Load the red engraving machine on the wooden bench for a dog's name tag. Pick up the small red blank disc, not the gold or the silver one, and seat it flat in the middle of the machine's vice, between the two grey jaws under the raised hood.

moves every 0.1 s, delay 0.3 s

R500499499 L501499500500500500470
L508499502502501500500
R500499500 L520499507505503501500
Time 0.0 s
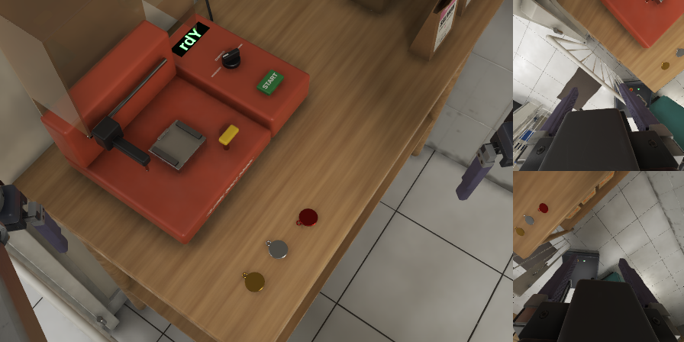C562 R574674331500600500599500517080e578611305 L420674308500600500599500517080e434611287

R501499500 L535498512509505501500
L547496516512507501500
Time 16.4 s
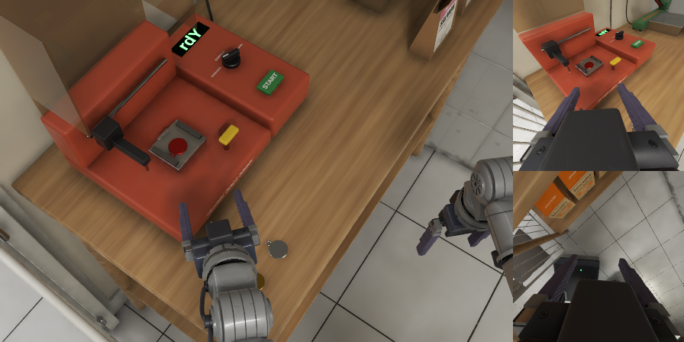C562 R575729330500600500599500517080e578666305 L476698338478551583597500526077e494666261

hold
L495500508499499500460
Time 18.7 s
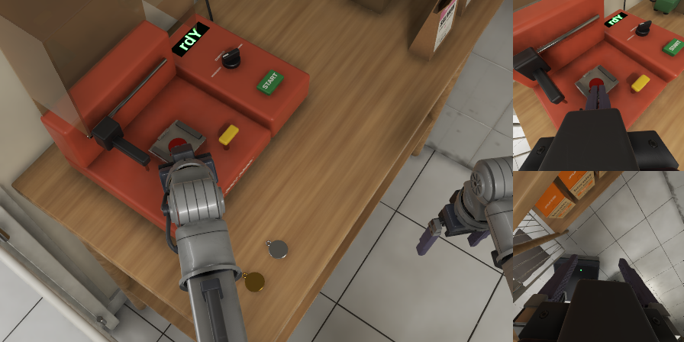C562 R575729331500600500599500517080e578666305 L461708367479567571596500528002e480666298

L500505500496500499500
L500505499496500499500
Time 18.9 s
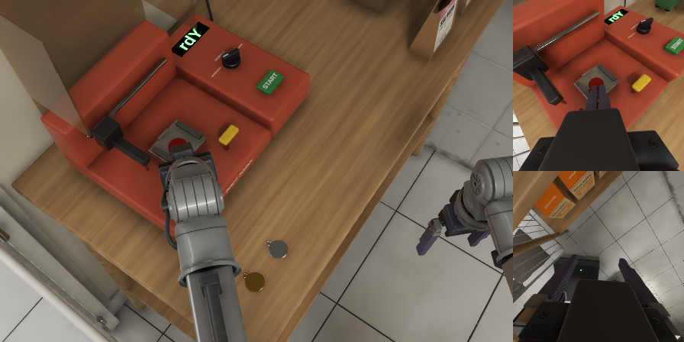C562 R575729331500600500599500517080e578666305 L461710367479569570596500528002e480666299

L500504499496500499500
L500504499497500499500
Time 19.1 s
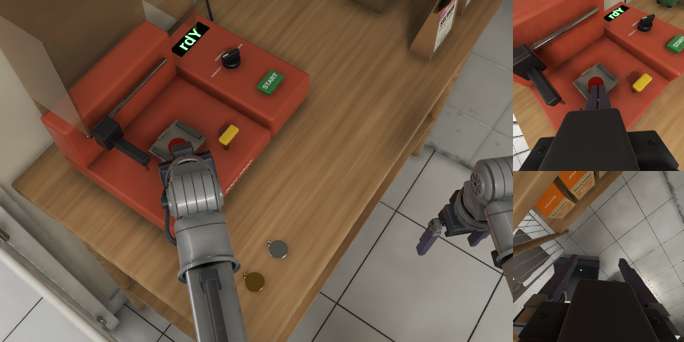C562 R575729331500600500599500517080e578666305 L461711368480570568596500528002e479666300

L500499499500500500500
hold
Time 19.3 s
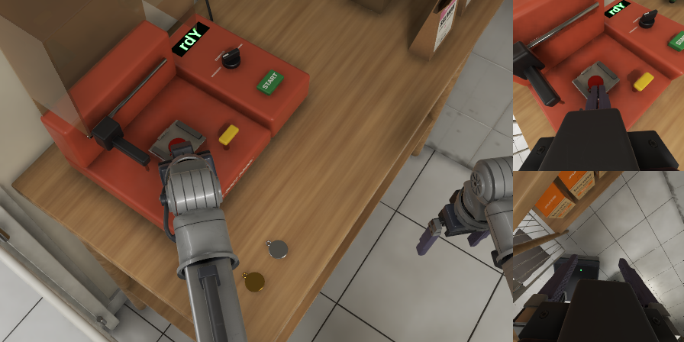C562 R575729331500600500599500517080e578666305 L461712368480572566596500528002e479666302

hold
hold
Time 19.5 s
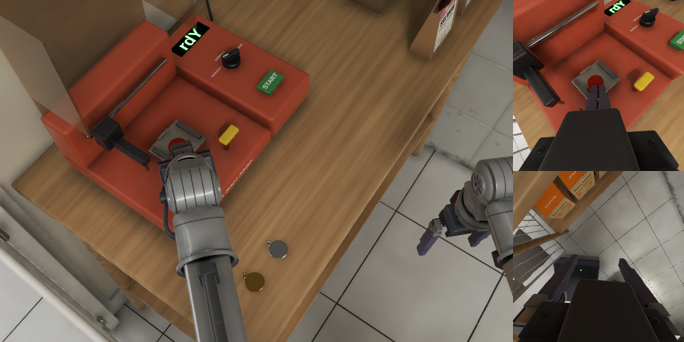C562 R575729330500600500599500517080e578666305 L461712368481573566596500528002e479666302

hold
hold
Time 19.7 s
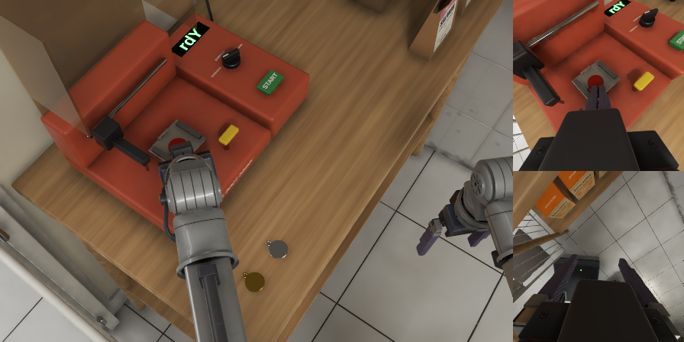C562 R575729331500600500599500517080e578666305 L461712368480572567596500528002e479666301

L500499500
L500499502
L499499503500501500500
L499499505
L498499506
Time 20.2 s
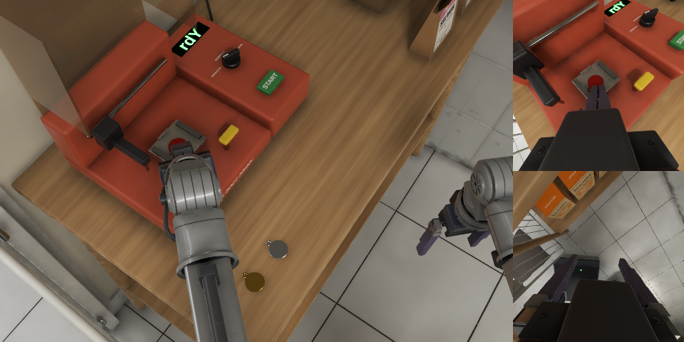C562 R575729330500600500599500517080e578666305 L461712368480572566596500528002e479666302

L498499505
L499499503
